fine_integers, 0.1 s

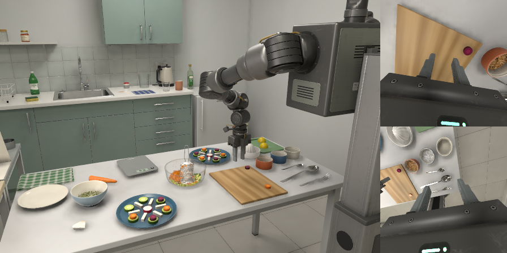R 500 -259 372, 0 0 -100, -3 -100 0, 60. L 492 125 93, -1 0 -100, 16 -99 0, 38. Base. Camera -655 866 665, 88 -37 -29, -39 -92 -1
50004,-25927,37175,31398,-481,0,6027,49172,12526,9271,-31302,-2470,87,3789,0,0,0

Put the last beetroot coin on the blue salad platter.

49991,-25928,37177,31403,-480,-3,6027,50584,8064,7816,-31320,-2458,-7,3789,0,2,3
